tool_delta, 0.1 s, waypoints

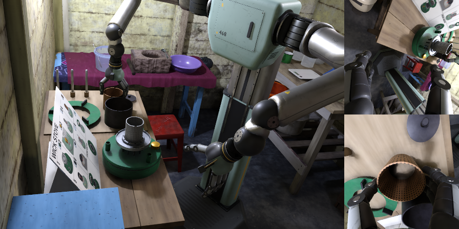R -188 755 1374, -1 100 0, 100 1 -10, 96, tips 0 -58 145, 23 53 147, 0 55 146, -23 52 147. L 173 622 720, -36 84 42, -54 -55 64, 126, tips 0 76 145, 23 -74 146, 0 -74 147, -23 -74 146. Base. Camera 846, 7 52 85, 99 -14 0

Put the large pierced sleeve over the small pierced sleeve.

R500500499500500501482t500515501i500492500m500490500r500491500 L500500500500500500500t500500500i500500500m500501500r500499500 B500500500
